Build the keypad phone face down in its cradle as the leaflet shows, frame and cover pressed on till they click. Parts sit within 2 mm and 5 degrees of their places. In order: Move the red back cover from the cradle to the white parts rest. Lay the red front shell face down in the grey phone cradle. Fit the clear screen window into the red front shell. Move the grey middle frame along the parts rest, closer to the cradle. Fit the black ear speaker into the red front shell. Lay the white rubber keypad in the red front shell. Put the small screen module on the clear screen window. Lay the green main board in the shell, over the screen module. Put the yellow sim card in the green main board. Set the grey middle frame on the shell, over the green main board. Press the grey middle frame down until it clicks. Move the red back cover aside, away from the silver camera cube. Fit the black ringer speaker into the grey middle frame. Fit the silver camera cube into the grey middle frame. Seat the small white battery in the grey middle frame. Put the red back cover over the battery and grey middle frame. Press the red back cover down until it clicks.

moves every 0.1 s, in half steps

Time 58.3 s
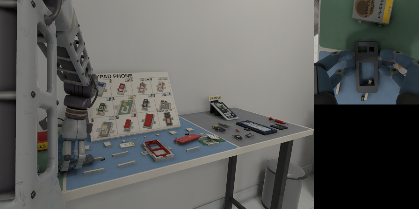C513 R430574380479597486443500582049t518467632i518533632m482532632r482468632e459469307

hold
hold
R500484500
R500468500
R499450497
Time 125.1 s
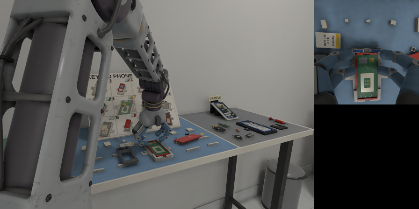C513 R494571417495596528591493541049t518467631i518532631m482529631r482470631e475473316

hold
hold
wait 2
R500494500t500503499i500497499m500497499r500503499
R502486501t500507499i500494499m500494499r500507499
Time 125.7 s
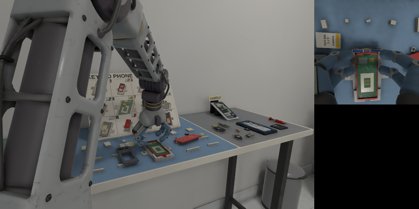C513 R494571417495596528591493541048t518468631i518532631m482532631r482468631e475473316

R508478505t500510499i500491499m500491499r500510499
R518474513t500502499i500496499m500497499r500504499
R541474528503502495500t500503499i500494498m500494498r500506498
R565478543508504491500t500501500i500498500m500498500r500502500
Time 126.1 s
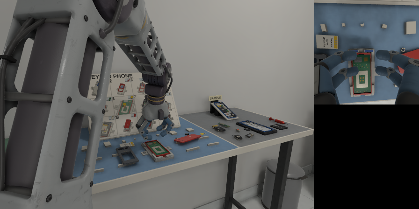C513 R498566420496596529591491541034t518475630i518525630m482525630r482475630e477473316

R582484553514504485500t500503501i500497501m500497501r500503501
R590488556519506481500t500500501i500501501m500501501r500499501
R589494558519506481500t500501499i500497499m500496499r500503499
R591498559515506483500t500501500i500499500m500499500r500501500
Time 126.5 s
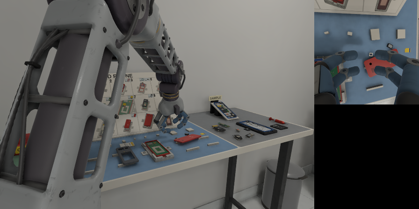C513 R517563431508592539591477535030t518477630i518523630m482523630r482477630e481477322

R591502561m500498500
R592502560499504497500t500503500i500496499m500496499r500504499
R587506557489502507500t500501500i500500501m500500501r500500501
R579508554481502516500m500501500
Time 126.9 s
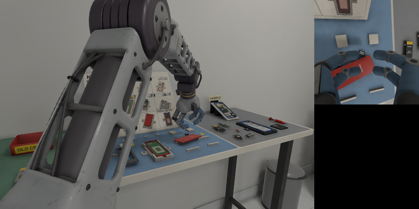C513 R535563444511592538591475533025t518479630i518520630m482520630r482480630e491487335

R566512546478500520500i500502501r500498501
R549510535480500521500
R540508527481500519500
R528510522486500515500
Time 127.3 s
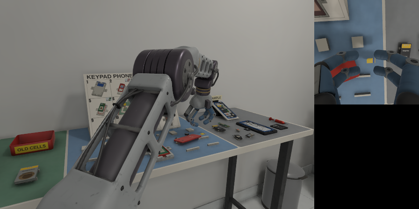C513 R546566451497597523593494536027t518479630i518522631m482521630r482478631e505509352

R519512514491500511500
R510506506
hold
R499498502500500500500
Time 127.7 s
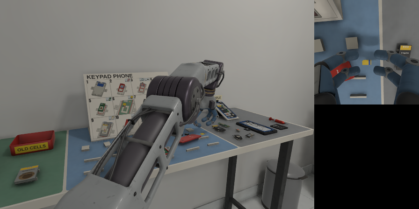C513 R549567452492598519593500536027t518479630i518522631m482521630r482478631e509520358

hold
hold
R498508499
R499522497500498500500
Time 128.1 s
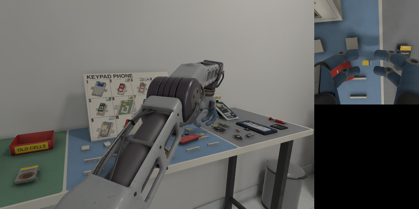C513 R549568453492598519593501536027t518479630i518522631m482521630r482478631e509520358

R499530497
R500534500
R500528500
R500518500
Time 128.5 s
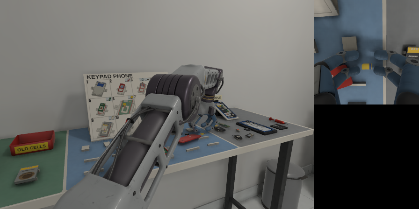C513 R549575452492598519593501537027t518479630i518522631m482521630r482478631e509519357

R500506500
R500504500
hold
hold
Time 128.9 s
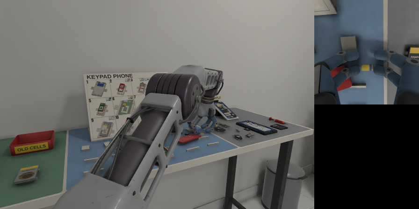C513 R549576452492598519593501537027t518479630i518522631m482521630r482478631e509518357

hold
R499502502
R499504502
R499504502
R499504502
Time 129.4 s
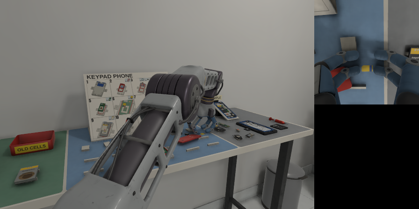C513 R549576453492598519593501537027t518479630i518522631m482521630r482478631e509518358

R501506503
R501506503
R500500500
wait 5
Rt500501500i500499500r500501500
Rt500505500i500495500m500496500r500504500
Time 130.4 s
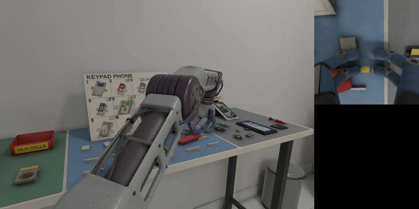C513 R549577453492598519593501537027t518479630i518522631m482521630r482478631e509519358

Rt500505500r500505500
Rt500504500i500495500m500496500r500505500
Rt500502500i500496500m500496500r500504500
Rt500499500i500497499m500498500r500502499
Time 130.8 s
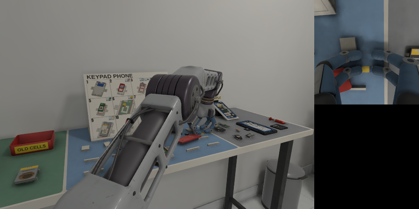C513 R549577453492598519593501537016t518484630i518516631m482518631r482483631e509519358

Rt500501498i500495497m500495497r500505497
Rt500503498i500493496m500492496r500508496
R500502500t500503498r500508496
hold
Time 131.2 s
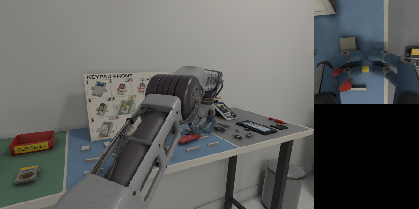C513 R549577453492598519593501537007t518486628i518510627m482518630r482483631e509519358

R500502500
hold
hold
R500492500i500501500
R498482496t500499500m500493496r500507496
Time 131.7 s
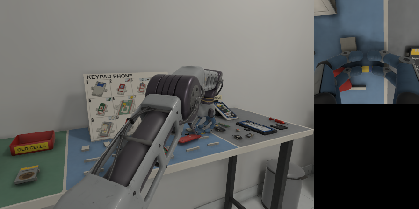C513 R549576453492598519593501537006t518487628i518508627m482518630r482483631e509519358

R487466487501502498500t500499501i500502501m500493497
R474456477502508497500m500494497r500507497
R462458467507520493500r500506497
R457470459511534490500
